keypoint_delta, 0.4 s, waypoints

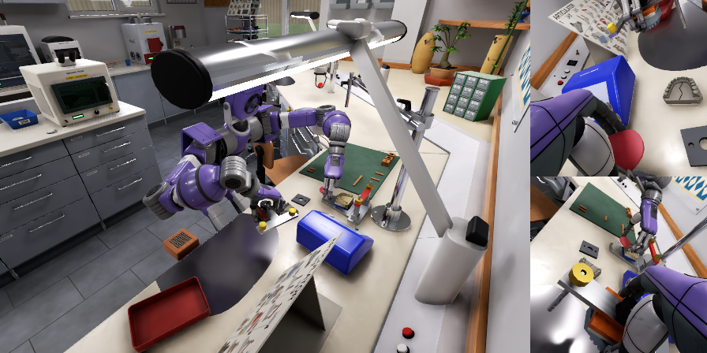R -5 557 633, 2 100 -5, 85 1 53, 59, tips 15 10 124, 24 83 126, 6 86 126, -10 43 56. L 236 599 825, 0 100 1, 24 0 97, 55, tips 15 -11 125, 24 -79 126, 6 -82 126, -10 -41 60. Base. Camera 690, -1 54 84, 100 2 0

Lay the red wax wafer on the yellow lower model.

R500499500513499508487499492t503538491i497479497m501480496r500500500 L569504495520499474484499523t500496500i500502500m500502499r500500500 B500500500
